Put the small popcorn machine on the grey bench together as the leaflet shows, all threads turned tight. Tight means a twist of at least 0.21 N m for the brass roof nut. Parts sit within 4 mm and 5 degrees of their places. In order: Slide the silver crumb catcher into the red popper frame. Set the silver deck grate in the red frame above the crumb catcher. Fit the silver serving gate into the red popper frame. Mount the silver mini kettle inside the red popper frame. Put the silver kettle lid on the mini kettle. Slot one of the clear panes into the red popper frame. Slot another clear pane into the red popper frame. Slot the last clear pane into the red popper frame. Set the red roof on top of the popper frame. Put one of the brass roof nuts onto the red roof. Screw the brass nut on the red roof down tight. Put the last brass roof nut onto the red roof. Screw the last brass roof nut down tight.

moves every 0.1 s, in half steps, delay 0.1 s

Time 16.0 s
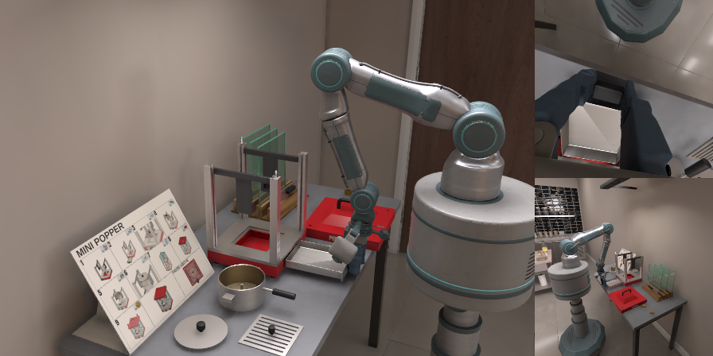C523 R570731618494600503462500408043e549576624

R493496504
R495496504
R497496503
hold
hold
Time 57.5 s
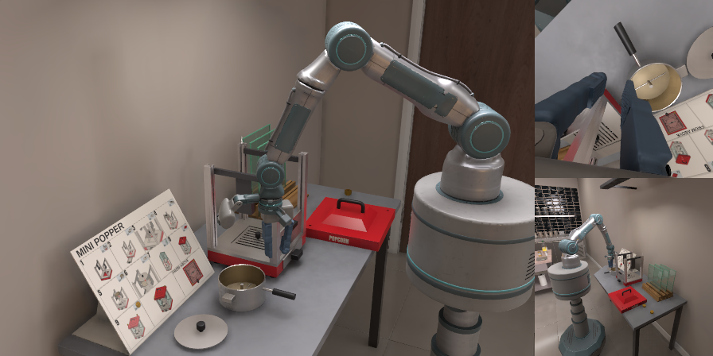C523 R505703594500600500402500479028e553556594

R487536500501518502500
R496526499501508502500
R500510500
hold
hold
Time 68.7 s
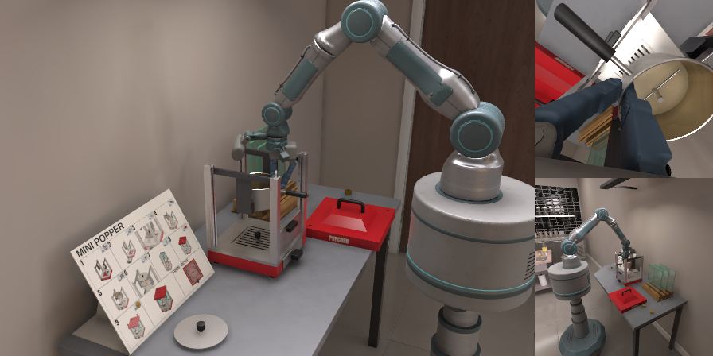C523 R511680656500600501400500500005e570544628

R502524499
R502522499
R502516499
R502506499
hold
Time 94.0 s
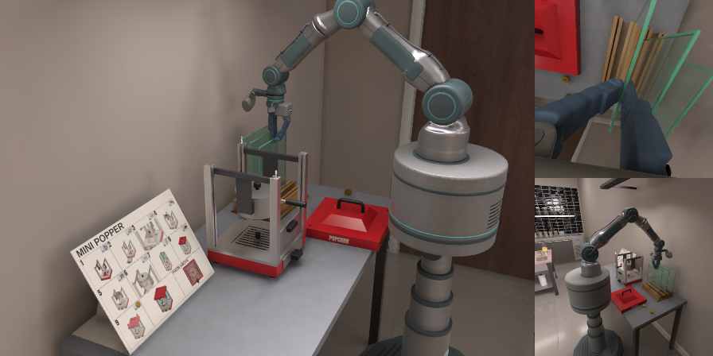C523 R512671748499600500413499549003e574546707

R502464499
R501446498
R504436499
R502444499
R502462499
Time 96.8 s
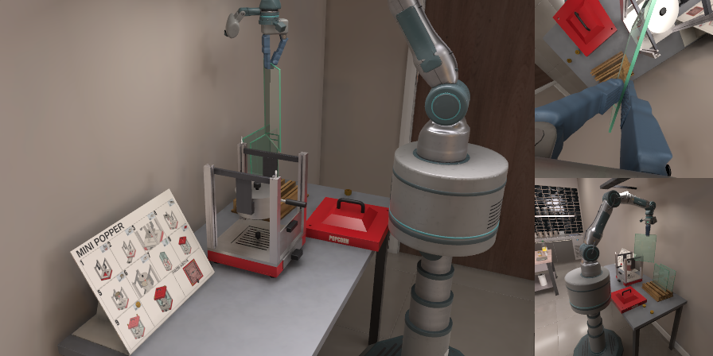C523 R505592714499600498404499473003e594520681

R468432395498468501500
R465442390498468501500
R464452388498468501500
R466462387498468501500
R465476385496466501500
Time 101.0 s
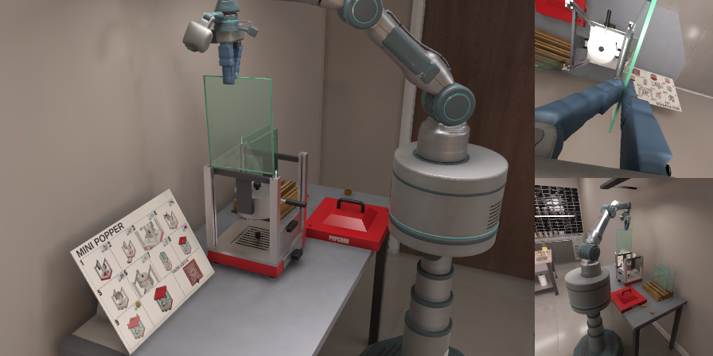C523 R478587634503600496457498410003e569538651

R501502502
R501502504
R501502504
R502502501
R502504501
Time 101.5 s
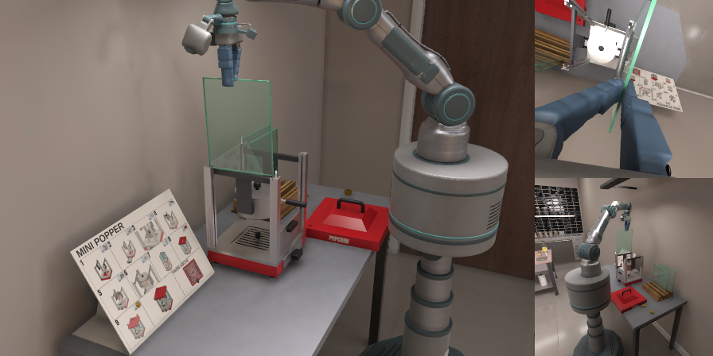C523 R477589634503600496457498410003e568539651

R504504501
R504504501
R504502501
hold
hold
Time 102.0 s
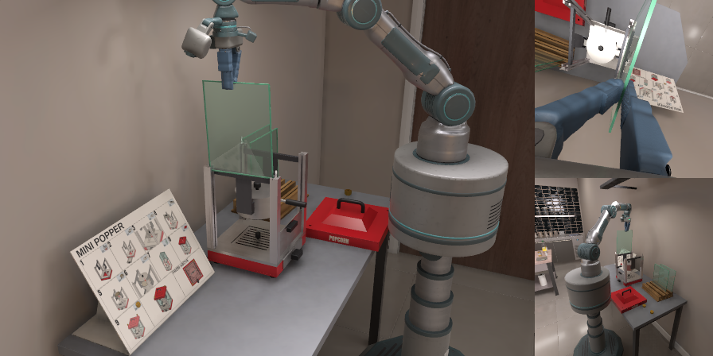C523 R477591634503600496457498410003e568539651

R504496501501500502500
hold
hold
hold
R510508497503500503500
R513522496504500505500
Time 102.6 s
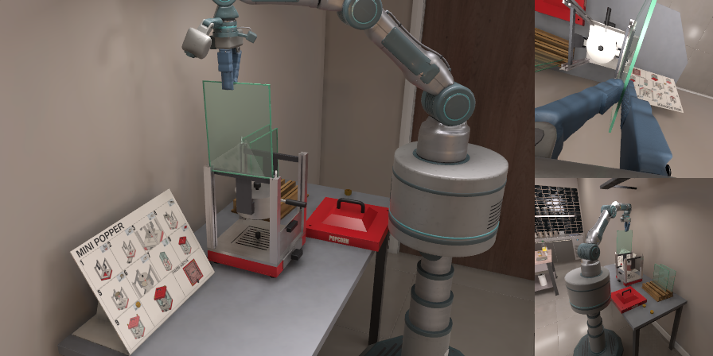C523 R477591634503600496457498410003e569539651

R517530495502498508500
R515536495502500506500
R512550498
R508564498500500500500
R506578498
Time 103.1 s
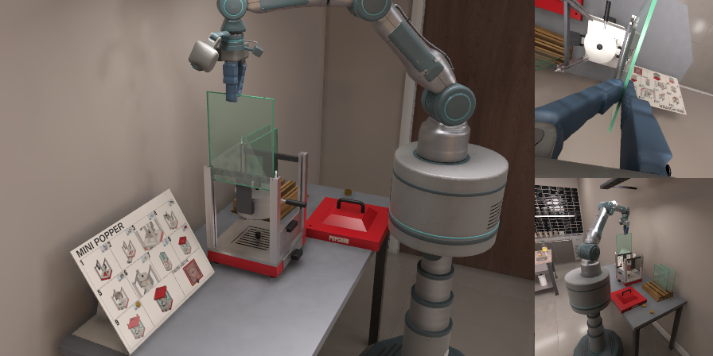C523 R479601633498600499457498410003e574533650

R504584499
R504586501
R504586501
R504586501
R504588499
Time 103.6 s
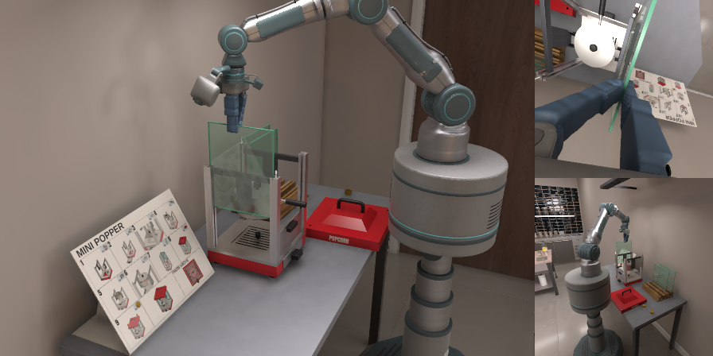C523 R479624633498600499458498409003e572536650

R504586501500500500500
R504584501
R504570501
R504556501
R504538499
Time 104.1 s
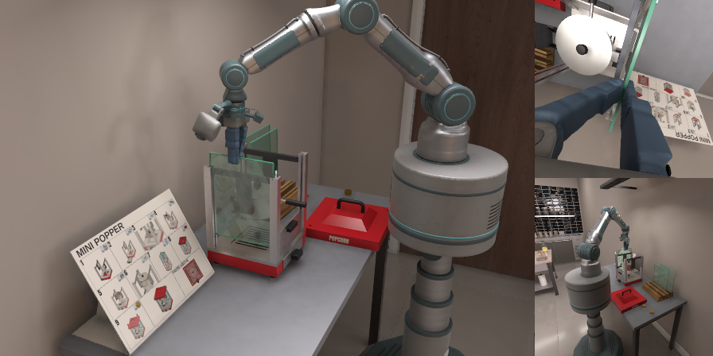C523 R479648633498600499458498409003e566542649

R504528499
R504520499
R504516501
hold
R502498501
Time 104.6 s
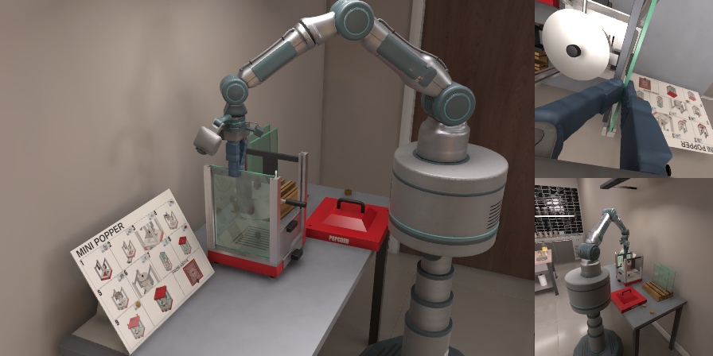C523 R479657633498600499458498409003e563546648

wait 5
R502494499
hold
hold
hold
R504494501500500500511
R504492501
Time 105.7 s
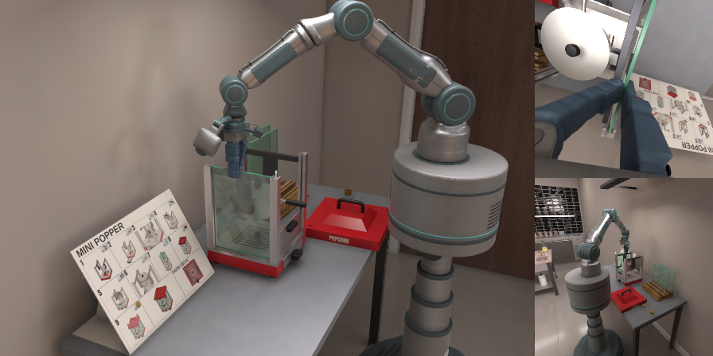C523 R479657633498600499458498409003e563546648

hold
hold
hold
R502496499
hold
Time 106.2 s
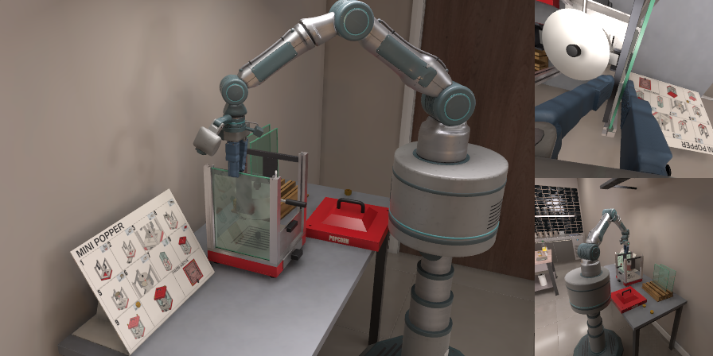C523 R479656633498600499458498409017e563546648

hold
hold
hold
hold
R504486499
R506472498498500499500
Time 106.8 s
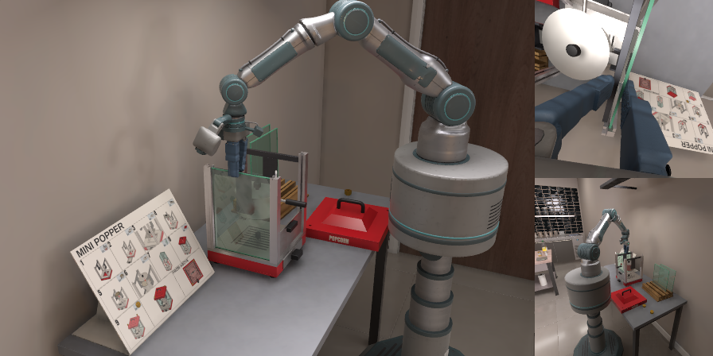C523 R479656633498600499458498409017e563546648

R504450501498498499500
R506438513500494500513
R511436536500486500500
R517444564500478500500
R520458594500466500500
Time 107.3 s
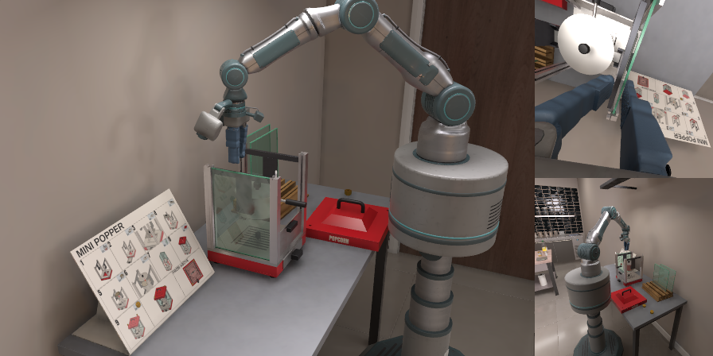C523 R480645635499600498462498407021e567541651

R524470614502458499500
R527480625502454499500
R528484627502452499500
R529492629502452499500
R526496628502452499500
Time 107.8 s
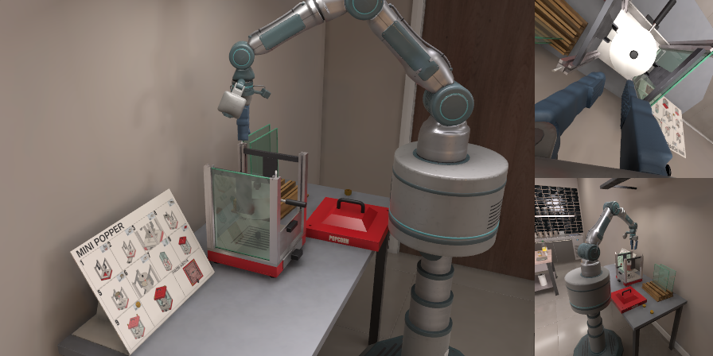C523 R486637665499600498499498400030e573533664

R524502622502454499500
R523506616502456499500
R524510616502456499500
R526512620502456499500
R527516625502456499500
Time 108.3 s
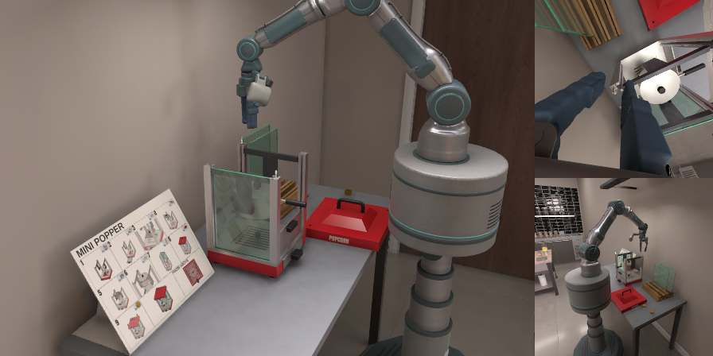C523 R491639697500600499540499408030e575533678

R528518627502456501500
R528522627502456501500
R529526625502456501500
R529532617502458499500
R525538605502462499500
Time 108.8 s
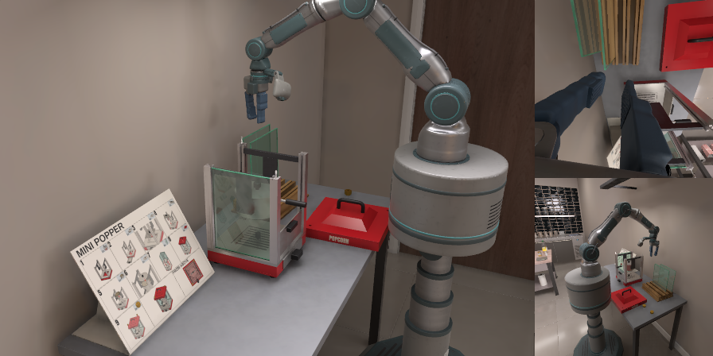C523 R498645730500600499573500432030e576538694

R520544582502472499500
R515546558501480502500
R509538531501488502500
R506528513
R504514501
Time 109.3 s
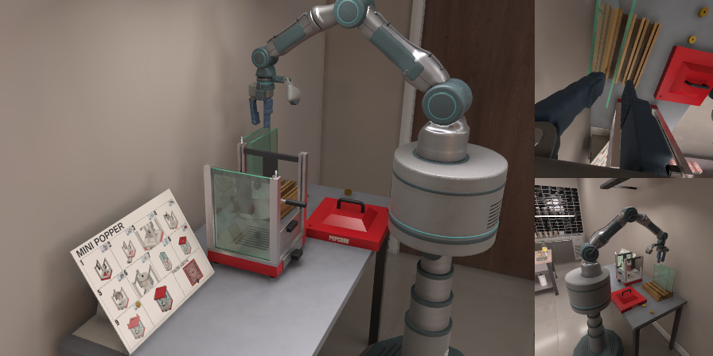C523 R503656750500600499587500451030e574546706

hold
hold
hold
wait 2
R500498500
hold
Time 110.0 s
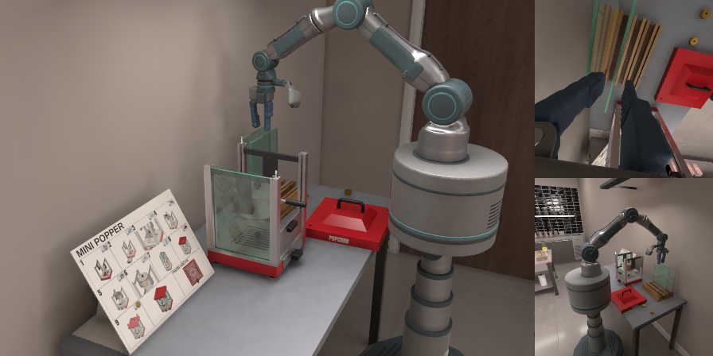C523 R503658750500600500587500451030e573547706

R501498498
hold
hold
hold
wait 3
R499514502502500499500
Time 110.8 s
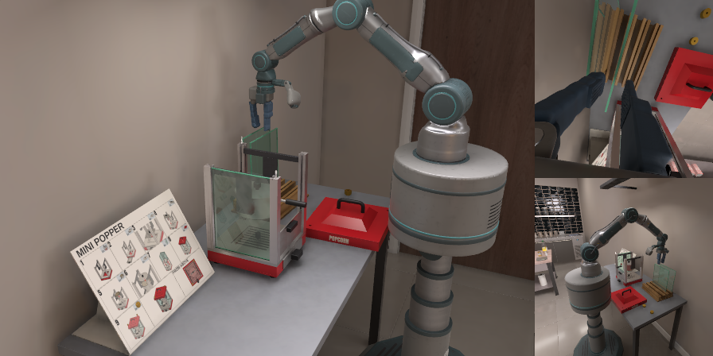C523 R503659750500600500587500451030e573547706

R495530504
R496548501
R498550501
R499540502
R495520504
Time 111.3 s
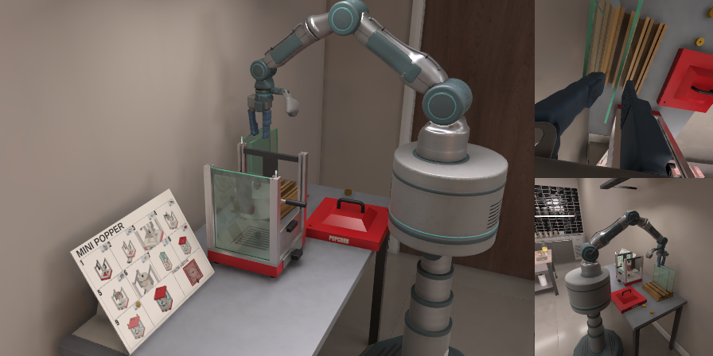C523 R501668751500600500587500451030e570552708

R499506502
hold
R502496499501500502470
R502496499
hold
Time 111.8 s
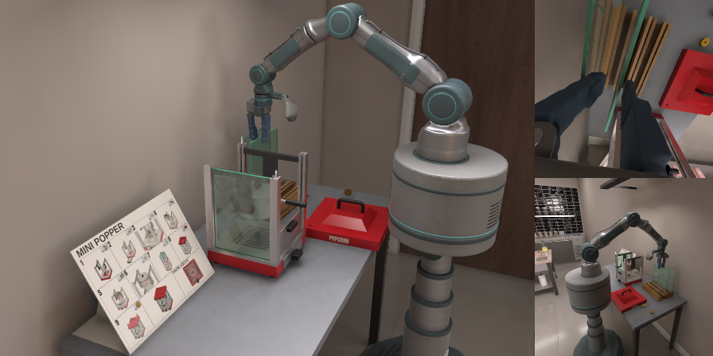C523 R500671751500600500587500451029e569554708

hold
hold
hold
R502494499
R502482499
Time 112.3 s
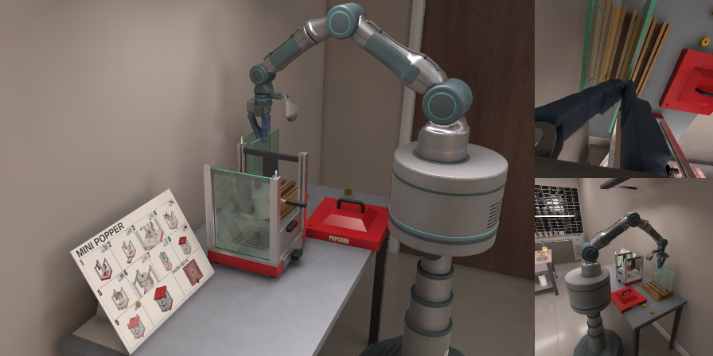C523 R501671751500600500587500451003e569554708

R502464499
R502444499
R502436499
R502444499
R502462499
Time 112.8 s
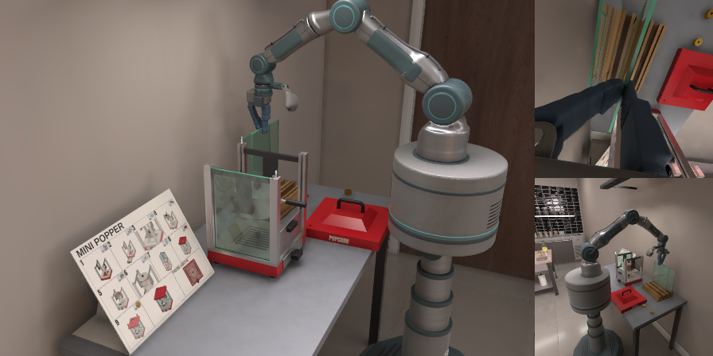C523 R501660751500600500587500451003e571550707

R502480499
hold
hold
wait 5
R504482499502498499500
R505464494502496499500
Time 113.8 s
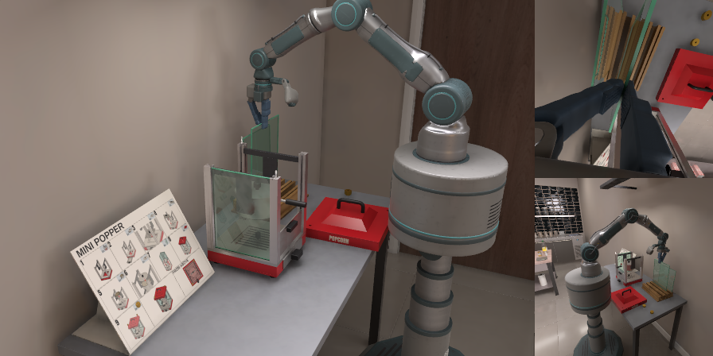C523 R500657751499600500587501451003e573548706

R508440485500490500500
R511426474500482500500
R515410458502474499500
R517400445501464498500
R520392435501458498500
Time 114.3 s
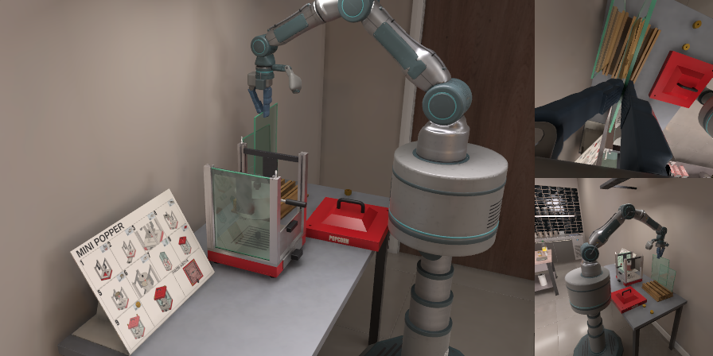C523 R502642746500600501593501463003e578539700

R522392433499454498500
R522392429500450500500
R522394427502448499500
R519396425504446499500
R518400421501444498500
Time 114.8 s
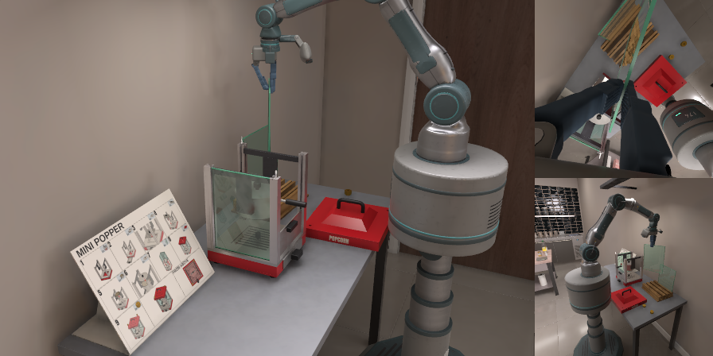C523 R507615728500600502600500505003e590524687

R516406416502444499500
R515410410502442499500
R517412405502442499500
R515414406500442500500
R516422407501444502500
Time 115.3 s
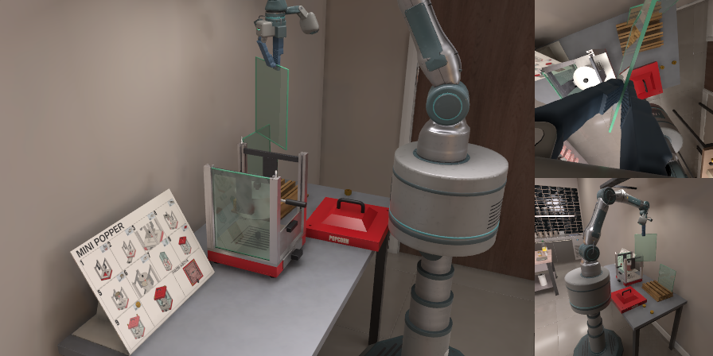C523 R511591705500600505584498555003e602516675

R515434412501446502500
R514458421500452500500
R511482434500460500500
R509512453498472501500
R510532470498482501500
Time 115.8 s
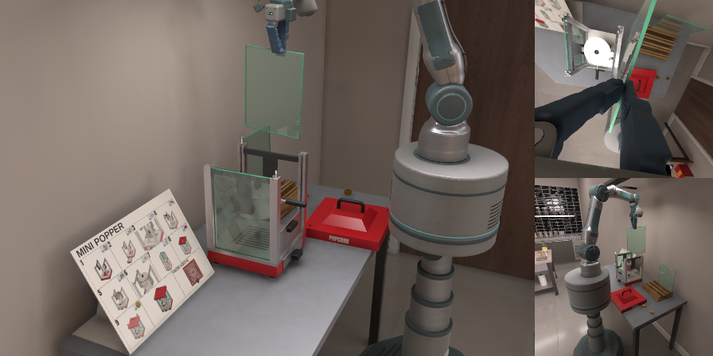C523 R514578683498600505550497586003e609512667

R506534486500490500500
R505524494
R503510497
R504500499
hold
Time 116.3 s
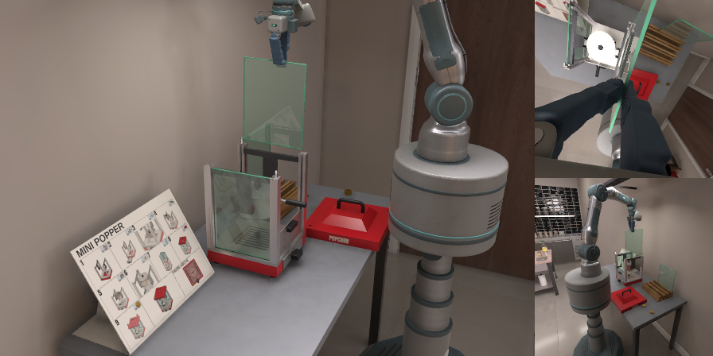C523 R514585679497600504542497591003e610512666

hold
hold
hold
R505496503
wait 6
R504498499499500502500
R504502499
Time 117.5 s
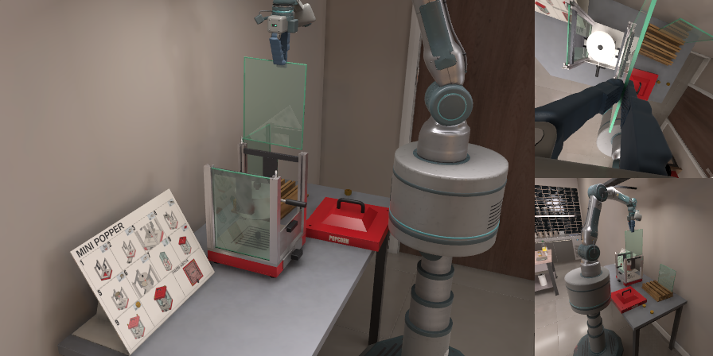C523 R514585679497600504542497591003e610512666

R504504499
R504504499501500502500
R504504499
R504502499
R504502499
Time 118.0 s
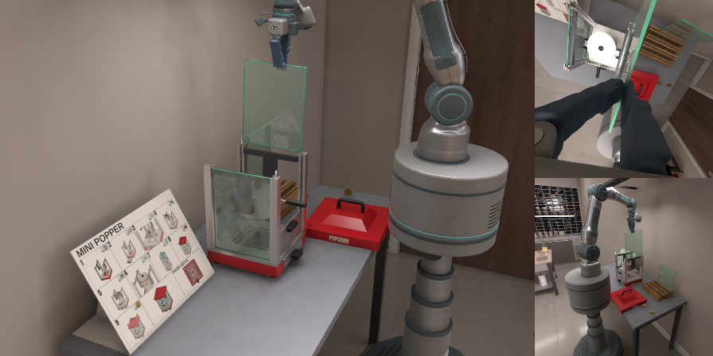C523 R515587678496600504542498591003e611511666

R506502498
R508502500
R508500500
R508502500
R506504498
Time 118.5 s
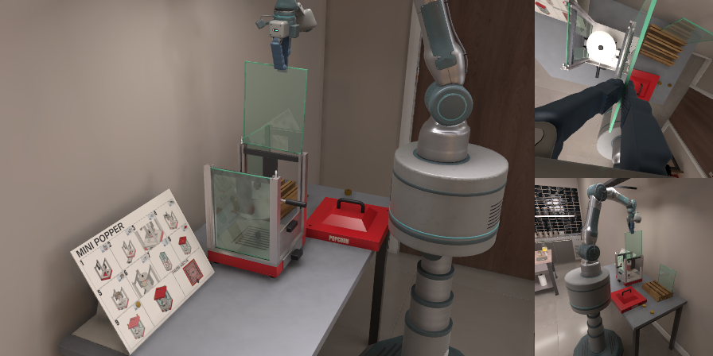C523 R515589678496600504542498591003e611511666

R504504499
R502504501
R504504501
R504500501
hold
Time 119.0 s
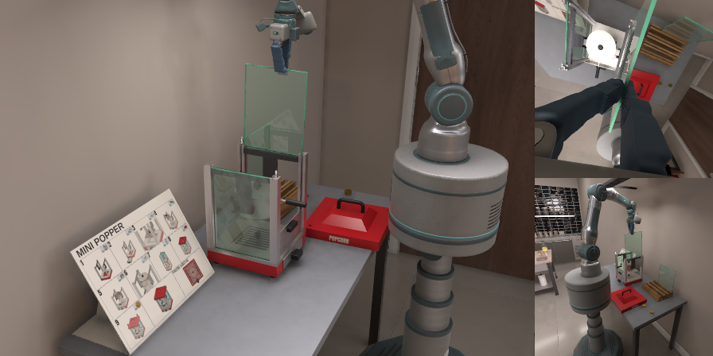C523 R515591678496600504542498591003e611511666

hold
hold
R499508502499500498500
R493522504
R490534507497500497500
R492540507497500497500
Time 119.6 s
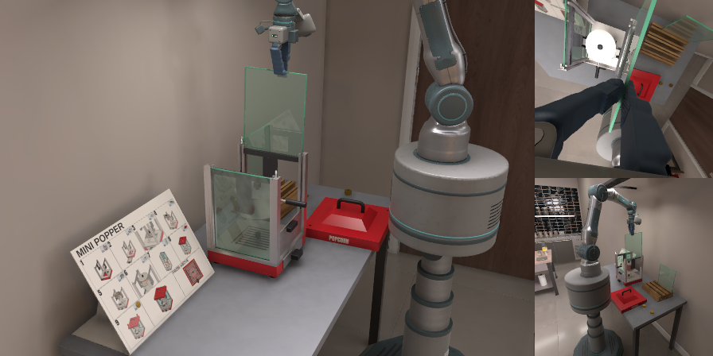C523 R514594678497600503542498591003e609512666

R497550505499500498500
R501562502
R502576499
R504584499
R504588501
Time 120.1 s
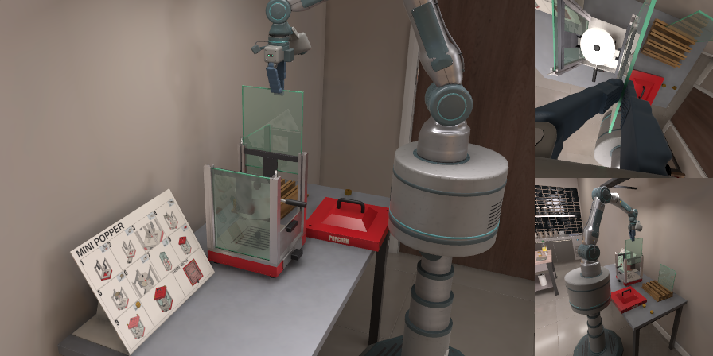C523 R512610679499600502542498591003e602515667

R504586501
R504588501
R504588501
R504586499
R504582499
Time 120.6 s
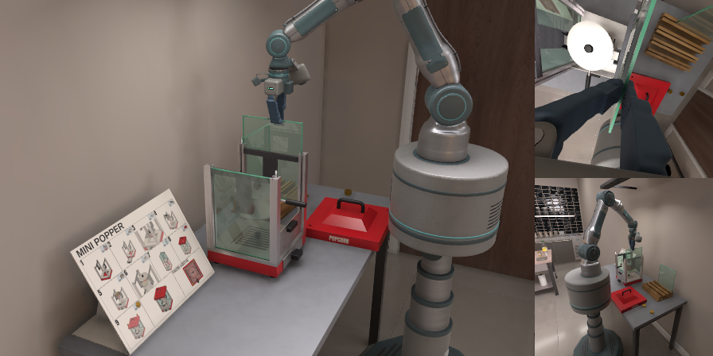C523 R512635679499600502542498591003e593519668

R504570499
R504556501
R502538501
R502528501
R504520499
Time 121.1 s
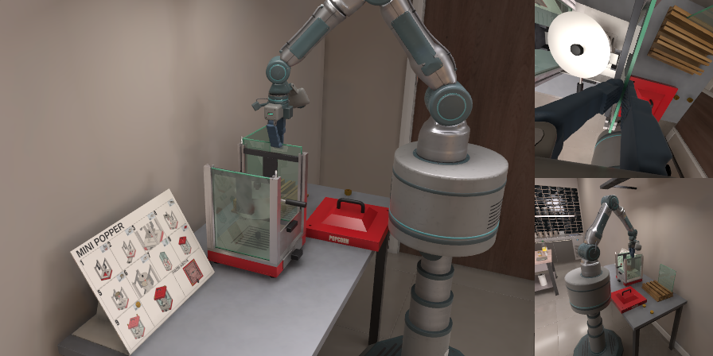C523 R512653679499600502542498591003e584525669

R504516499
R504508501
R502500501
hold
hold
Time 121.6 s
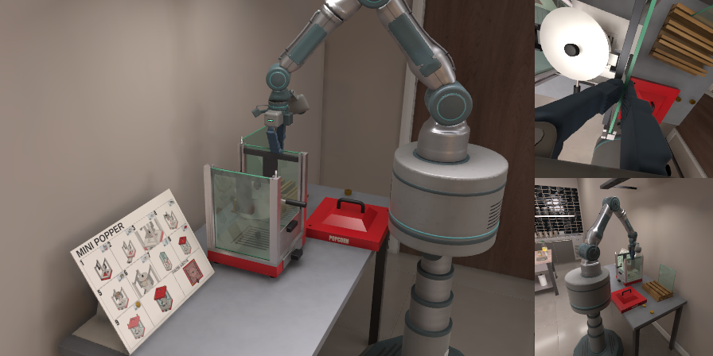C523 R512657679499600502542498591003e581527670

R504494499500500500511
R504492499
hold
R502494501
hold
hold
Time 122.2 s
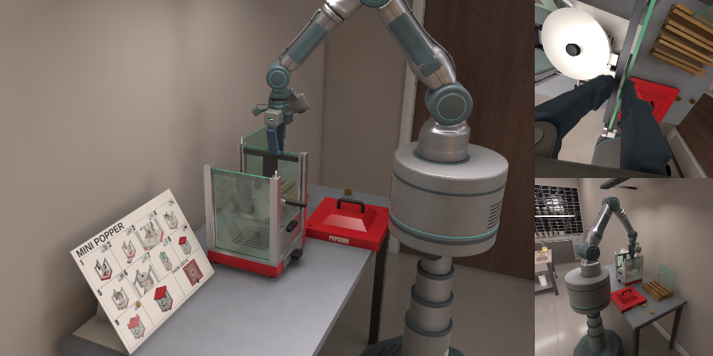C523 R512656679499600502542498591017e582527670

hold
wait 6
R505488503499500498500
R506474505
R506456507500502500500
R503442510500506500513
